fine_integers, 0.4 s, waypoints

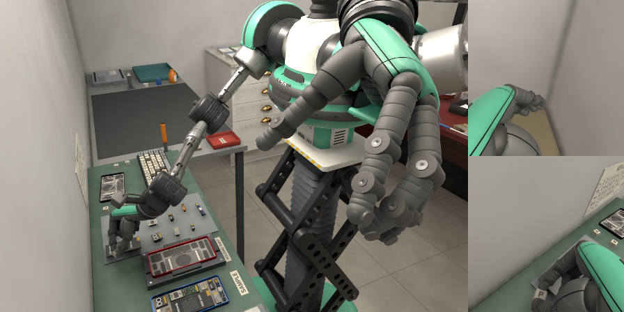R 552 29 57, 39 19 -90, 42 -91 0, 3, tips 15 33 125, 16 58 126, 7 44 65, -10 41 58, -21 41 53. L 376 497 500, 73 6 -68, 4 -100 -4, 96, tips 15 12 123, 21 -106 124, 4 -106 125, -13 -107 122, -28 -104 102. Base. Camera 503 666 626, -33 -81 -49, -92 38 -2
55234,2913,5665,-28990,-6443,-6580,297,1548,3308,12498,1601,5830,12640,661,4380,6541,-966,4102,5850,-2134,4082,5302,37647,49743,49987,-28302,-279,-12287,9600,1505,1196,12309,2112,-10564,12424,395,-10618,12530,-1256,-10691,12154,-2815,-10439,10221,0,0,0

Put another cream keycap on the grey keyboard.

52377,-5924,6992,-27780,-9325,-6321,0,1649,4308,12198,1702,4826,12338,661,4477,6436,-1044,4240,5796,-2147,4091,5196,37629,49662,50016,-28291,-278,-12284,9600,1503,1195,12310,2112,-10562,12425,394,-10615,12531,-1257,-10692,12153,-2816,-10438,10222,-13,7,3
